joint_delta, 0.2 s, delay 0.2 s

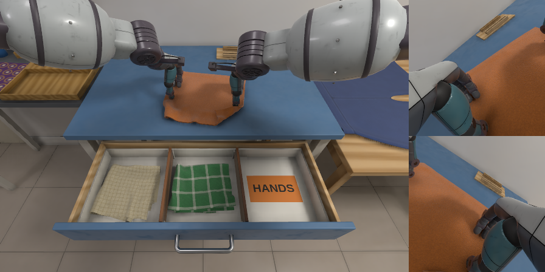R joints 132 38 -116 105 53 -64 89, 803 -115 136, 1 -1 -100, 99 -13 1, 50, tips 21 23 153, 30 93 155, 6 93 154. L joints 134 37 -120 97 61 -44 66, 849 113 136, 1 0 -100, -98 19 -1, 50, tips 21 -23 153, 29 -93 155, 6 -94 155. Torso joints 379. Base. Head 0 50. Camera 229 0 598, 64 0 -77, 0 -100 0

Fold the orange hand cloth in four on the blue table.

R496499499497498503500475t501514500i500487500m500486500 L495500499498495503502474t500486500i501514500m500514500 B500500500 E500500
